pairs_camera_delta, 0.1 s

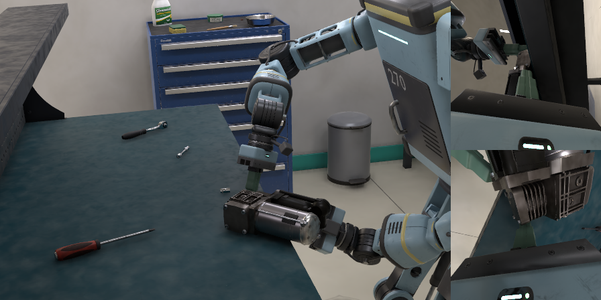R 60 114 1602, -21 98 0, -54 -11 -83, 0. L 160 157 1580, -92 -39 -6, -36 90 -26, 0. Base. Camera 697, -5 -94 -34

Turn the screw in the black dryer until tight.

R: position x=+1 y=+0 z=-1 | L: position x=+2 y=-1 z=+0 rotation rx=+0.0 ry=+0.0 rz=-0.2 | base forward=+0 left=+0 turn_left=+0.0
